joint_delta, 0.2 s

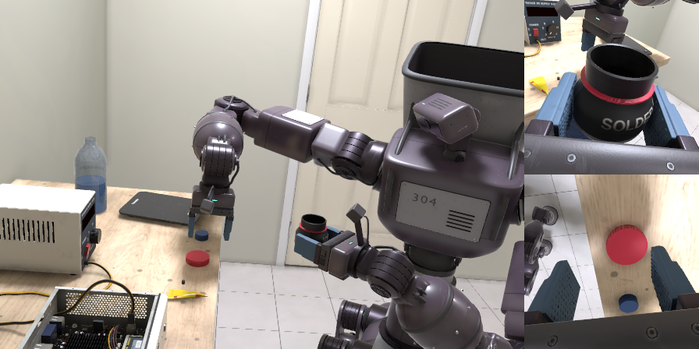R joints -22 94 42 123 -88 81 -3, 479 -473 987, 10 0 -99, 54 -84 5, 72. L joints 65 9 -34 103 -89 50 -39, 521 -214 1067, -25 -97 0, -97 25 0, 64. Torso joints 157. Camera 1403 36 1516, -87 -37 -34, -42 90 10

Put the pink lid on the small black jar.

R481518463456512481453500 L501500500502499500502492
